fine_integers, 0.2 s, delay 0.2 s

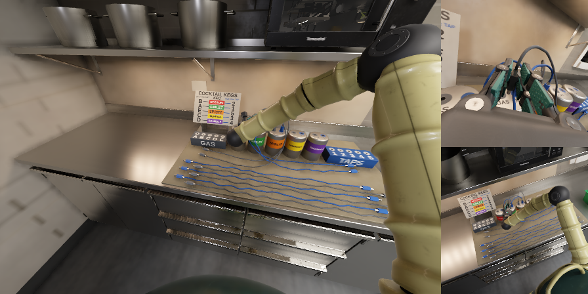R 906 -90 239, 89 -46 -1, -46 -89 -1, 18. Base. Camera 137 11 603, 80 10 -60, 13 -99 0
90609,-9042,23895,19673,-4833,19507,1806,0,0,0

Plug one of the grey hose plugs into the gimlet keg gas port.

93034,-8530,22391,19665,-4874,19591,31,15,0,6
